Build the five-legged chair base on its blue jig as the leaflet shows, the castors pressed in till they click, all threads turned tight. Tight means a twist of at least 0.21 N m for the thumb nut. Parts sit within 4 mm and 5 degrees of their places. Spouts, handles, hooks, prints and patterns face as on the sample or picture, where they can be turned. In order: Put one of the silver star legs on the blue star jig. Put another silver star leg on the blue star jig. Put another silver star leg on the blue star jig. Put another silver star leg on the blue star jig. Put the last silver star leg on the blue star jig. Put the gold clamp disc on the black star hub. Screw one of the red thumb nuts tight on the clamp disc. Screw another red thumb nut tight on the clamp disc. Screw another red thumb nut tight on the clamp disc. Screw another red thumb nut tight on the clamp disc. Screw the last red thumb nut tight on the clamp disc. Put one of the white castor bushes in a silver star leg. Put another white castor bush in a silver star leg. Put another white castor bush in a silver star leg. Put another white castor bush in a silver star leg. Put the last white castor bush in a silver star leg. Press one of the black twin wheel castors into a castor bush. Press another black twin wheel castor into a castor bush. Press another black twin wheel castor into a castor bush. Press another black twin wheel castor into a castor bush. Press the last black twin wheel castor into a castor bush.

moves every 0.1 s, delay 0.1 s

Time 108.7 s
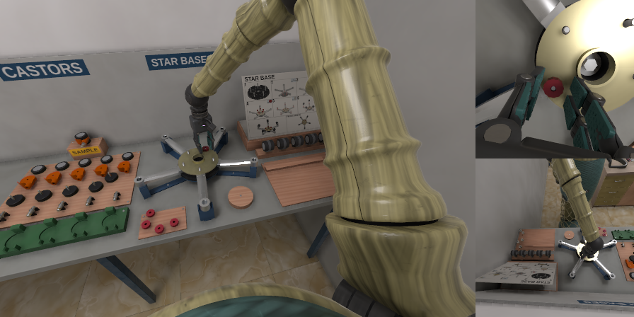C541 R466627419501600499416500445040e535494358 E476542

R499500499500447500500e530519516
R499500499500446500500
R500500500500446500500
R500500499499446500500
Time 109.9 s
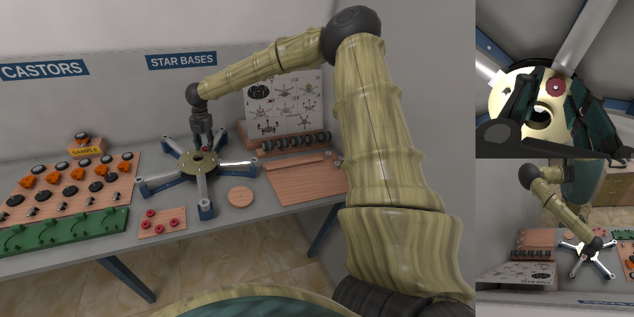C541 R466627419500600499600499496040e564520374 E476542

R499504499500491500500e504507503
hold
hold
R499500499500500500477
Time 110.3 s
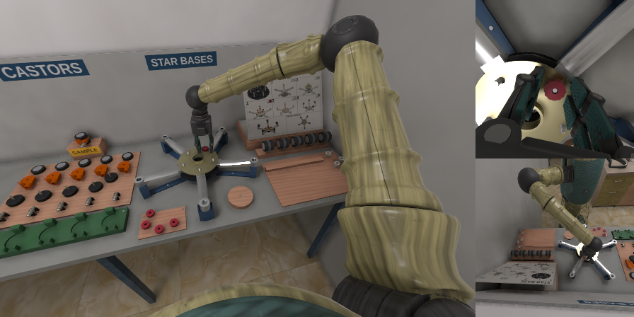C541 R466629419500600499600500509040e565522375 E476542

hold
hold
hold
R499499500500507501500
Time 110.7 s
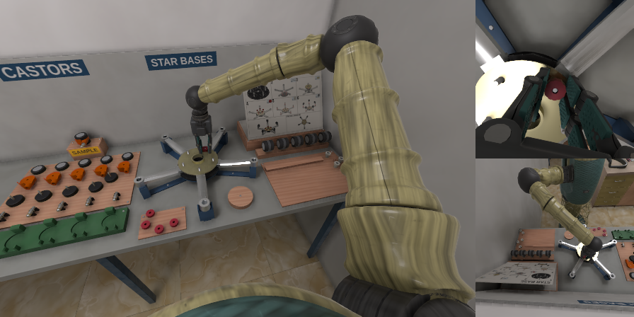C541 R466629419501600499600500509026e565522375 E476542

R499499500500528501500
R499499500501546500500e490485494
R499499500501552500500
R500499500501554500500
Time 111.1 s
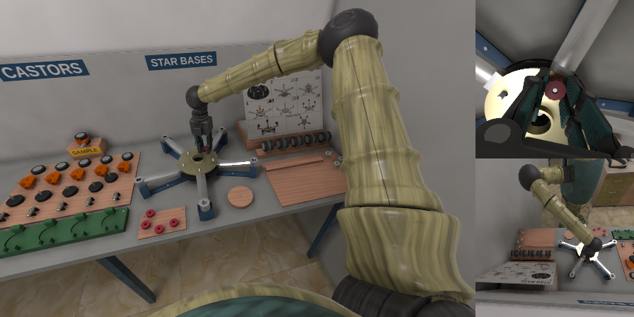C541 R466629419500600499596500471026e563518374 E476542

R500499500501554500500e484480490
R500499500501554500500
R500499499501554500500
R501499499501554500500e479479488
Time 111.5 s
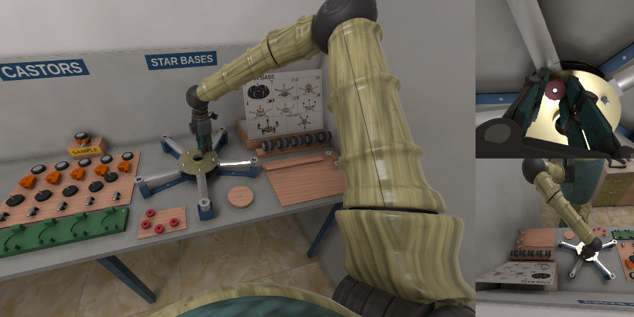C541 R465629419500600499543499410026e556510369 E476542

R501499499501553499500
R501499499501553499500
R501499498501554499500e473480485
R501499498500554499500
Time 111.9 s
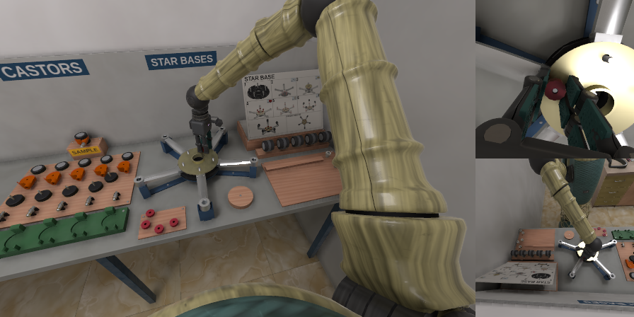C541 R466630419499600500454500411026e543499363 E476542

R501499498500554499500
R501499498500554499500
R500499498500553499500
R500499498500554499500e466487482
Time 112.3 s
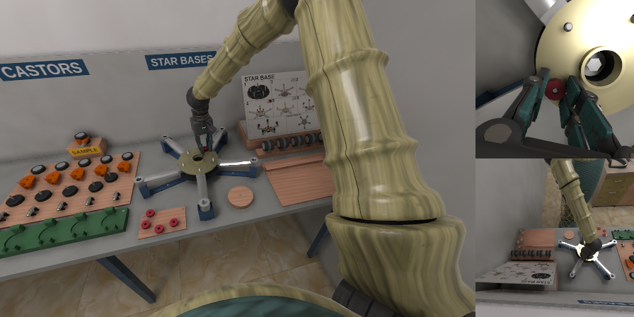C541 R466630420499600500403499475026e529492355 E476542

R500499498500554499500
R500499498500554500500
R500499498500554500500
R500499498500548499500
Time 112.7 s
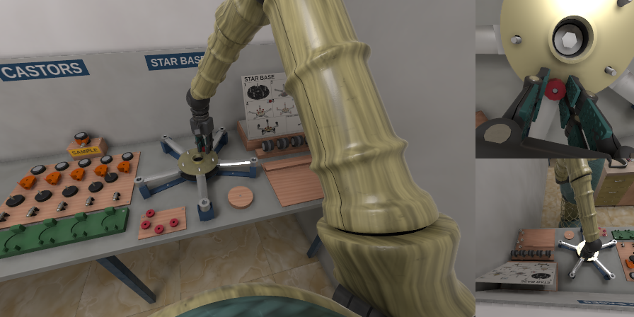C541 R466630419500600500411500545026e518489350 E476542

R500499499500527499500
R500499499500510499500
hold
R500499499499502500500
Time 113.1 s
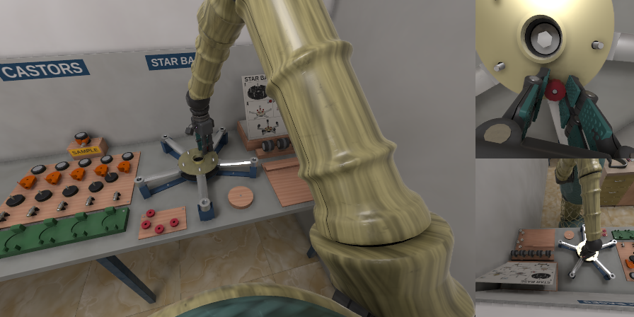C541 R466630419500600501437500578026e509488345 E476542

R500499499499502500513
hold
hold
hold
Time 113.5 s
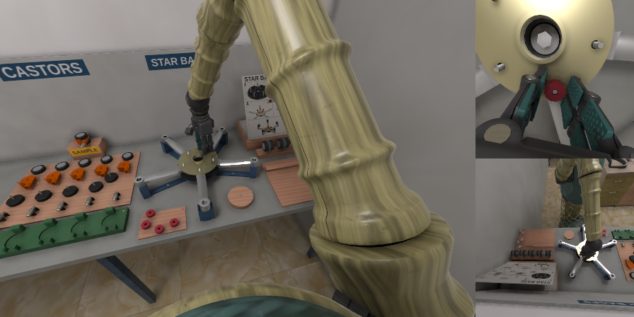C541 R466630419500600500438500579039e508488345 E476542

R500497499
R499488498500500500500
R498480492500499500500e507487490
R494479475500497500500
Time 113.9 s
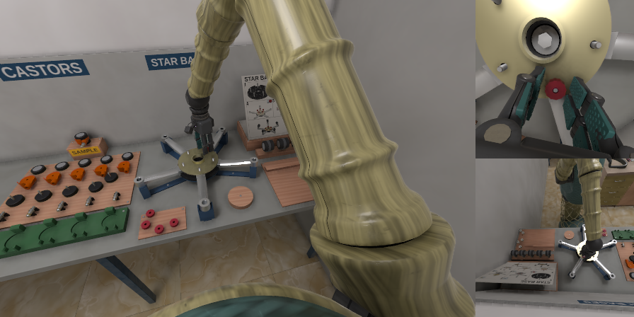C541 R466627418500600500438500579039e510485342 E476542

R490484460500496500500
R488491451500496500500
R487497448500496500500
R488502448499497500500
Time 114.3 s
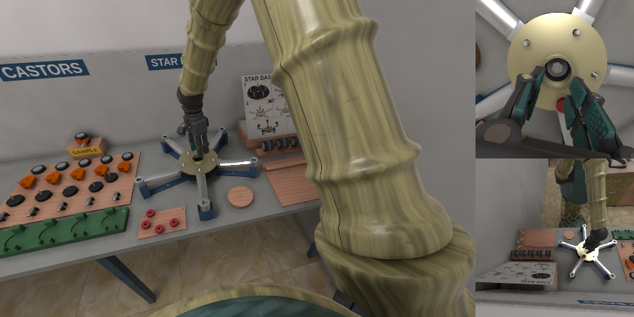C541 R462621403500600500435500576039e509477333 E476542

R487504447499497500500e491488476
R487504448499496499500e491489476
R488504448499496499500
R487505447499496500500
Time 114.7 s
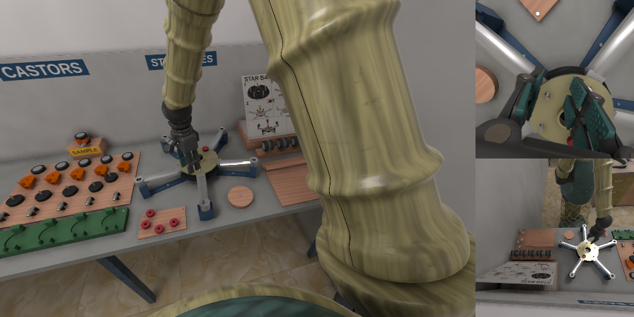C541 R456623377501600500430501571039e502470318 E476542

R487506448499496500500
R488507449499497500500
R488510449499497500500
R488514453500496500500
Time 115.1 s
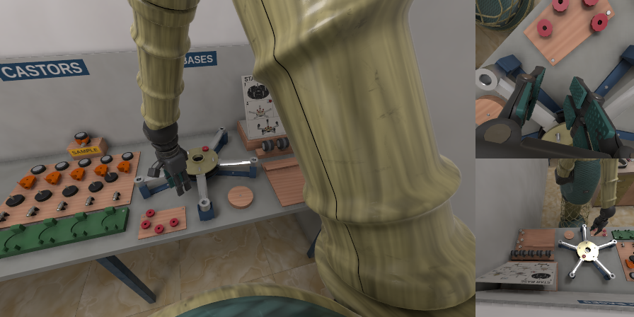C541 R451625357501600500427501568039e497467309 E476542

R490517460500496501500e487503492
R493518474499497501500e494506507
R497515488499498500500e498507513
R499508496499499500500e501505510
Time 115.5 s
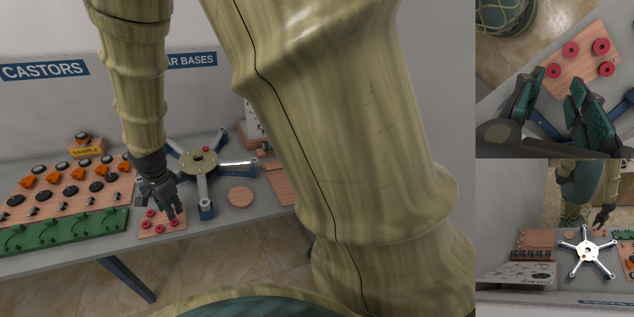C541 R447633339501600500423501564039e491469306 E476542

hold
hold
hold
hold
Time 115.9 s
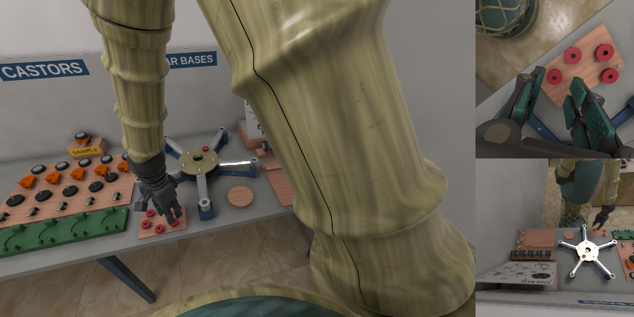C541 R447634339501600500423501563039e491469307 E476542

hold
R500500501
hold
hold
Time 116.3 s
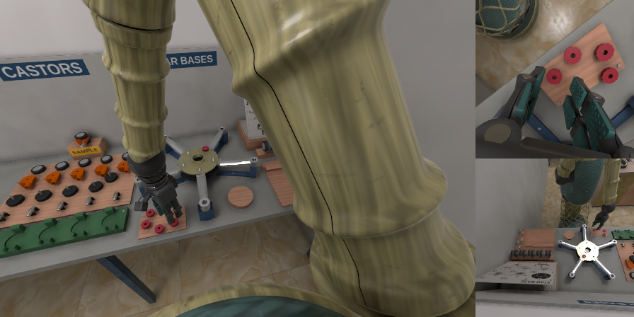C541 R447634339501600500423501563039e491470307 E476542

hold
R500507499e498504507
R501516499e496509514
R501524499e492514518
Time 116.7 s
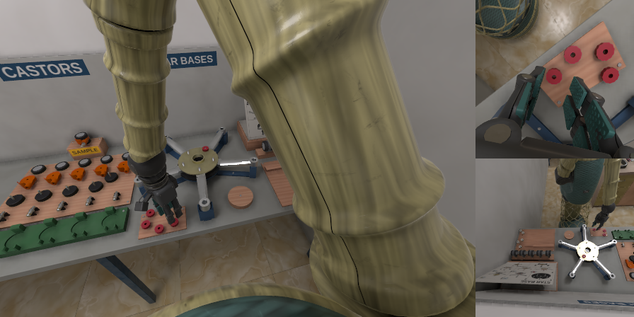C541 R447635339501600500423501563039e491470308 E476542

R500526499e490517519
R500523499e489515515
R500516499
R500508499
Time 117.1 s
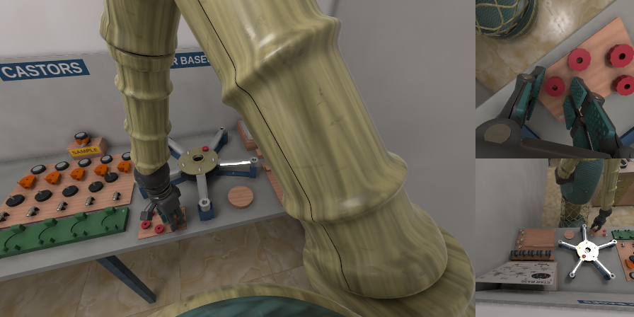C541 R447647338501600499423501563039e486478316 E476542

hold
hold
R500499500500500500478
hold
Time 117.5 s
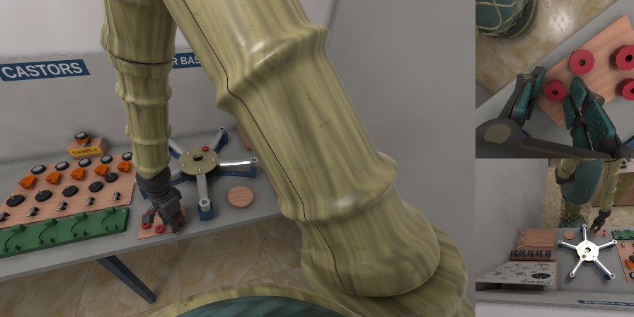C541 R447648338501600500423501563039e485479317 E476542

hold
hold
R500499500500499500500
R500491501500496500500
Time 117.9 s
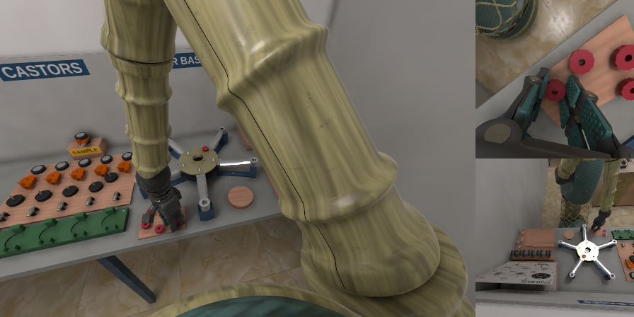C541 R447648338501600499423501563026e486479317 E476542

R500482505500493500500
R500476516500488500500
R500475527500483500500
R500477536500481500500
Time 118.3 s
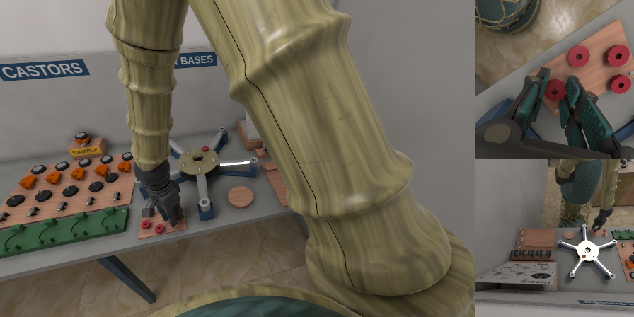C541 R447640344501600500414501551026e496474320 E476542

R501480539500482500500e535501528
R500482540500482500500
R500484541500481500500
R500486542500481500500
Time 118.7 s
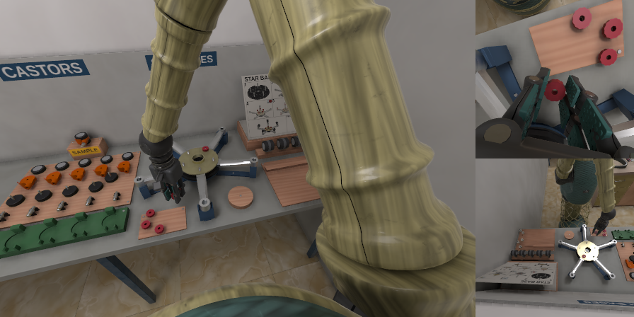C541 R447632358500600500404501528026e507475329 E476542

R500486542500481500500
R500487541501482500500
R500487541501482500500e524514524
R500487541500482500500e524517526
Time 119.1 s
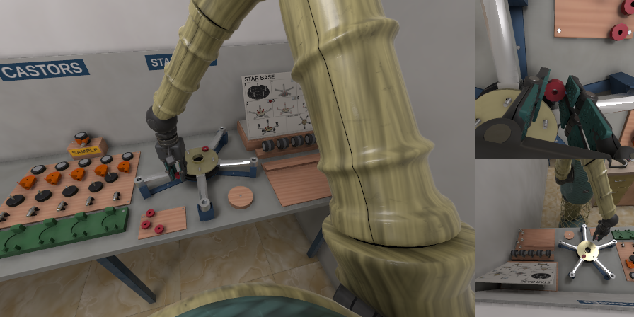C541 R447625377500600499400500499026e520479340 E476542

R500487543500481500500e522518524
R500488543501481500500e519518522
R500489541501482500500e516519521
R500490540501482500500e514520520
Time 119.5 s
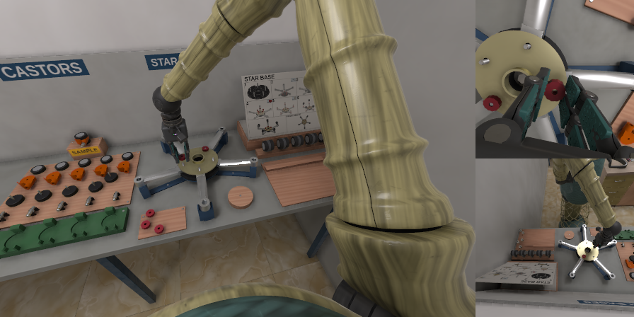C541 R447619398500600499406500467026e532490354 E476542

R500493538500482500500
R500498530500484500500
R499502519501485500500
R499502508501471500500
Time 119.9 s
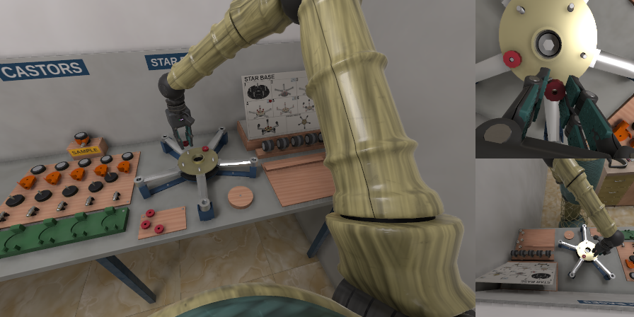C541 R447617413501600499417500444026e535498361 E476542

R499500501500454500500e519518515
R500501499500447500500
R500501500500447501500
R499500499499446500500e519522514
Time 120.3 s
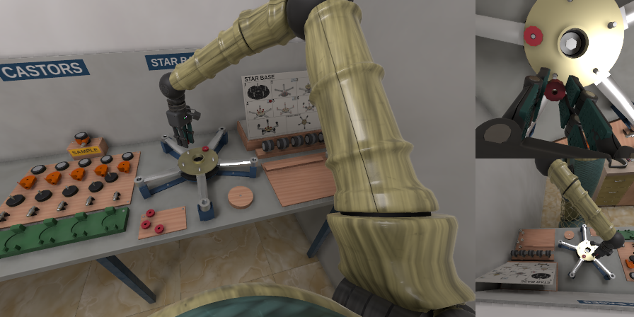C541 R447617415500600500472500404026e543506367 E476542

R500499499499446500500
R500500500500446500500
R500500500500446500500e514519511
R500500499500446500500
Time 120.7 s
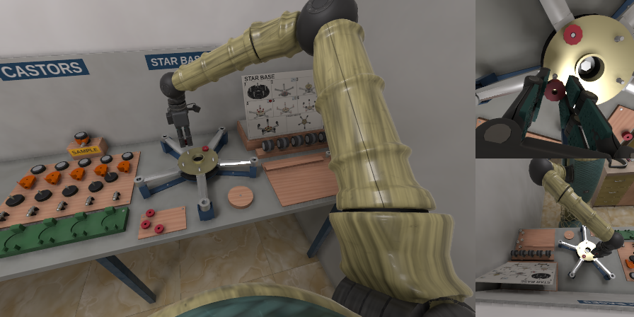C541 R447617415500600500543500410026e548512371 E476542

R499501500499447500500e511519509
R499500500499447500500
R500500500500448500500e509517507
R500499499500449501500
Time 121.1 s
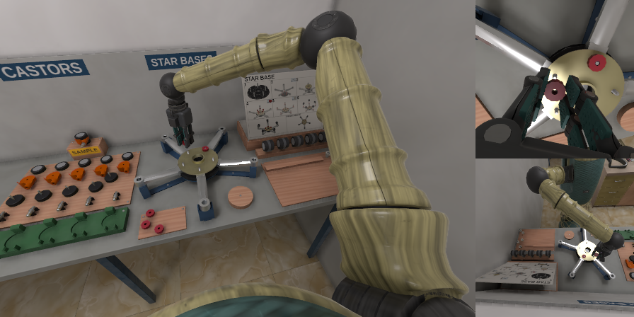C541 R447617415500600499595499470026e553520375 E476542

R500500499500449500500e508517507
R499500500500449500500
R499501500499449500500
R500500499499465500500
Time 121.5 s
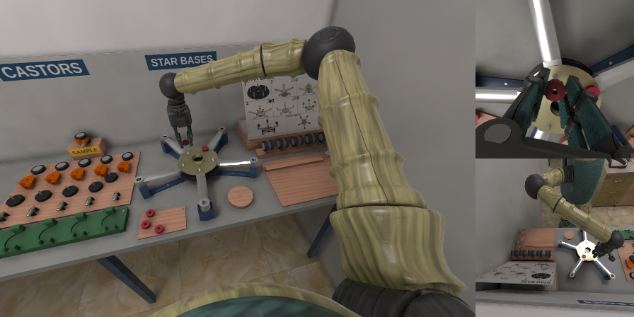C541 R447617415500600500584500554026e557529378 E476542

R500500499500485500500
hold
hold
R500499500
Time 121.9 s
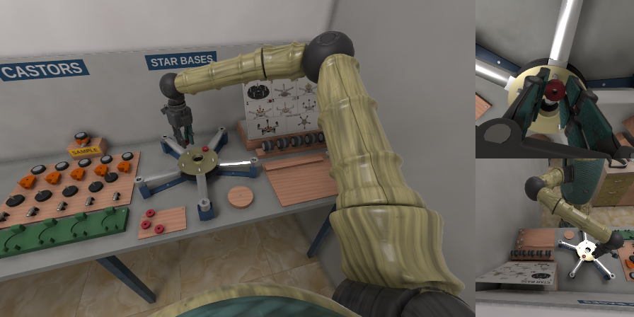C541 R447617415500600499569500572026e557529379 E476542

Re502503501
hold
hold
R500506499
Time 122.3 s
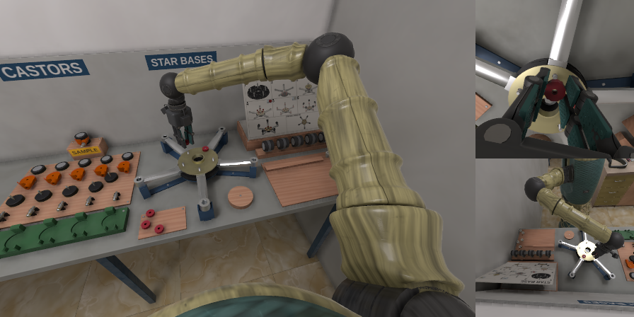C541 R447617415500600499570500572026e558530379 E476542

R500513499
R499516500
R499516500
R500513500
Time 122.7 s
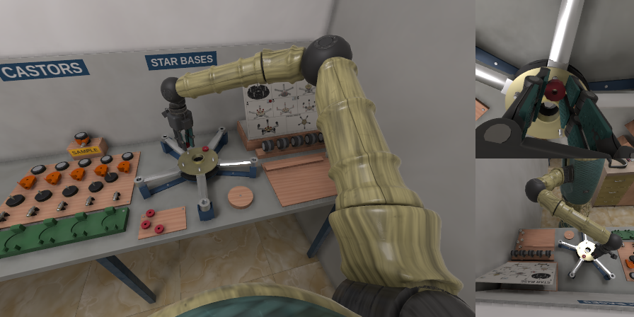C541 R447621415500600499570500572026e557532379 E476542

R500510499
R500510499
R500511500501503500500e501507502
R500509500501522500500e499503501
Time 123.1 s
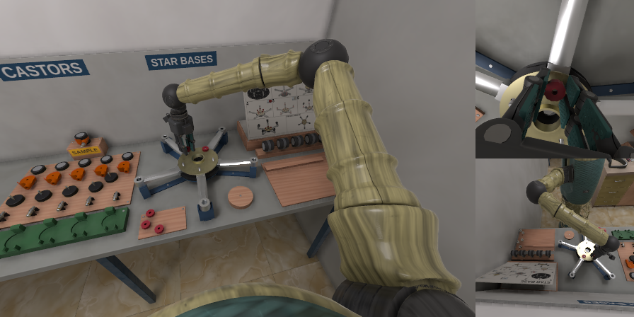C541 R447626415500600500570500571026e556534380 E476542

R500509500500542501500
R499502500499550501500
R499501499500552500500e493488496
R499501499500552500500
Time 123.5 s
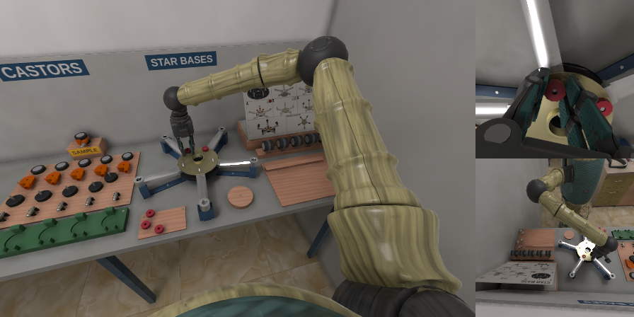C541 R447628415500600500596500527026e554531379 E476542

R500501499500552500500
R500501499500552500500e491485494
R500501499500552500500
R499501499500553500500e490484493
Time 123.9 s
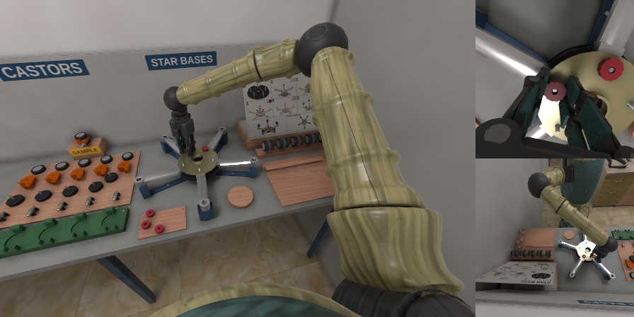C541 R447628415500600500587500450026e552525377 E476542

R499501499500552500500
R499501499500552500500e488483492
R499501499500553500500
R500501499500552500500e486483490
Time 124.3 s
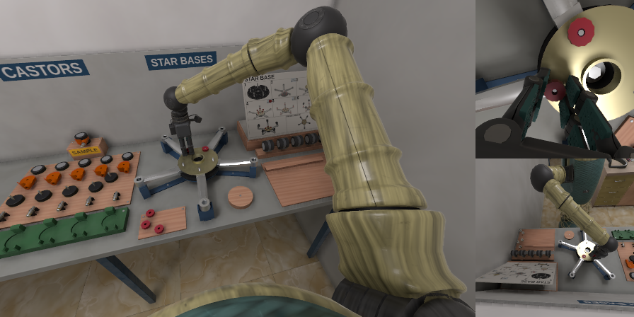C541 R447629415500600500524500403026e546517374 E476542

R500501499501551500500
R500500499500552500500e483482488
R499500499500552500500
R499500499500552500500e479482487
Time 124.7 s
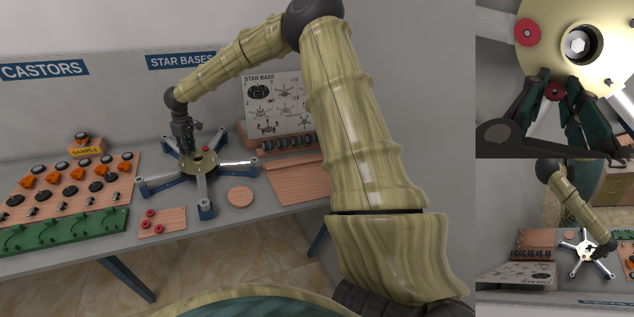C541 R447628415500600500439500421026e537507367 E476542

R499500499500552500500
R500500499500552500500e476483485
R500500499500552500500
R500500500500552500500e474485483
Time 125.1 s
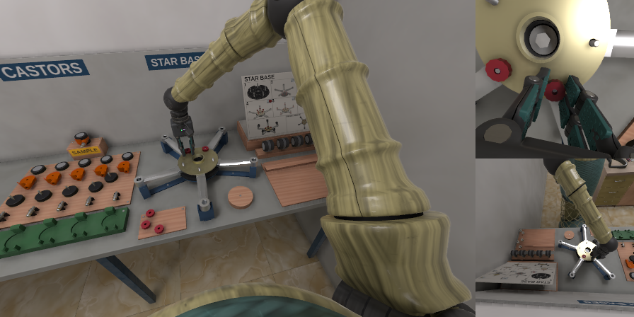C541 R447629415500600500402500478026e530501363 E476542

R499500500500552500500
R499500500500552500500e472488482
R500500500501552500500
R500500500501551500500
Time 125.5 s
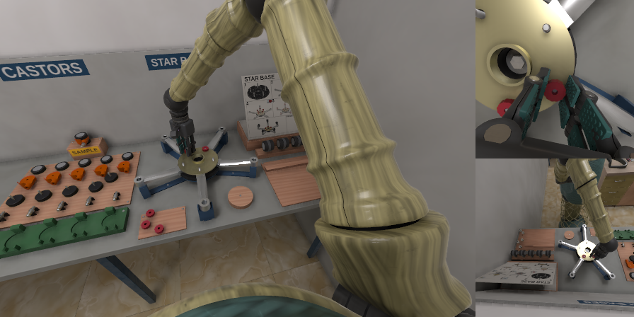C541 R447629415500600500417500555026e518495355 E476542

R500500500501551500500e471492481
R500500500501552500500
R500500500501551500500
R500500500501552500500
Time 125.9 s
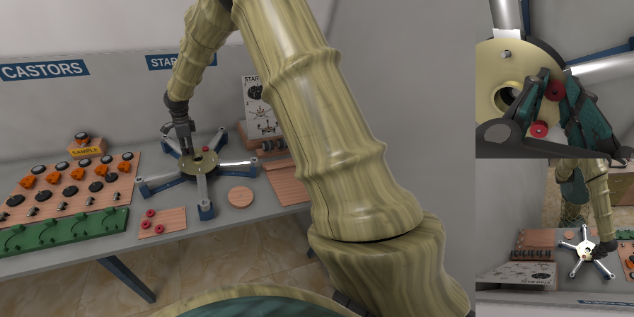C541 R447629415500600499481501598026e505492346 E476542

R500500500501552500500e470499480
R500500500501552500500
R500500500501547500500
R500499500501529500500
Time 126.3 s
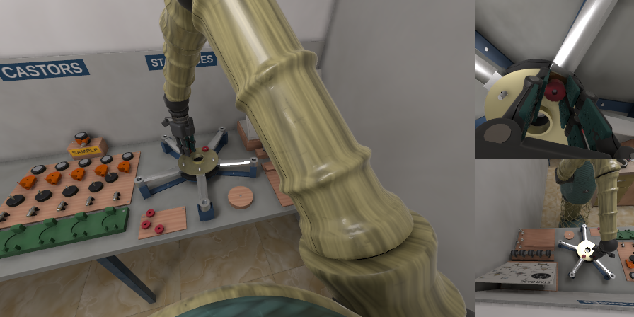C541 R447630414500600499565500576026e488491335 E476542

R500499500501510500500
hold
hold
R500499500500500500514
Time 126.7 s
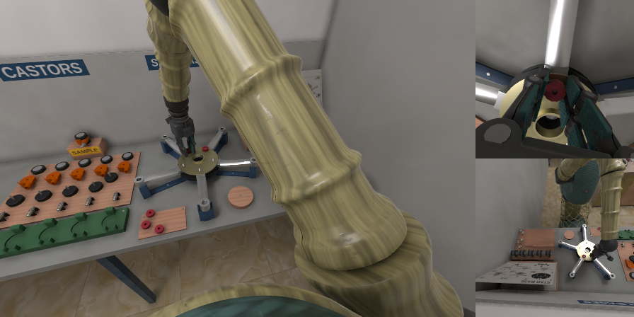C541 R447630415500600500577500564026e486492334 E476542

hold
hold
hold
R500498499500495500500
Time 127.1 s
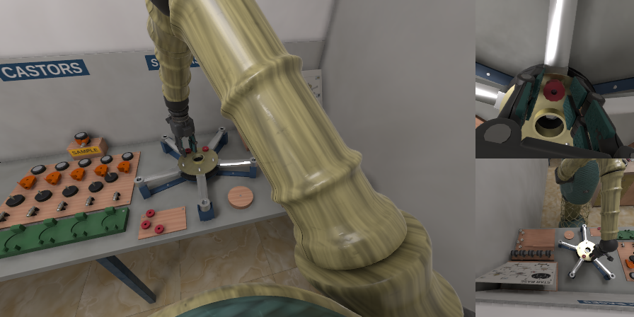C541 R447629415500600500577500564040e486492334 E476542

R500494500500488500500
R500492500500476499500
R500495499499461499500e526496515
R500499499499451500500e533499522
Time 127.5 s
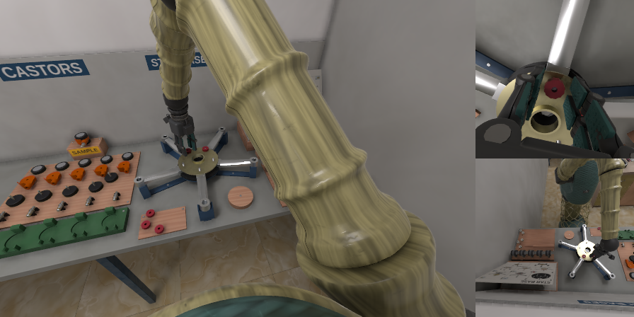C541 R447627415500600500563500578040e489490335 E476542

R501501501499449501500
R500500500500449500500e532502521
R499499499500449500500
R500500500500448500500
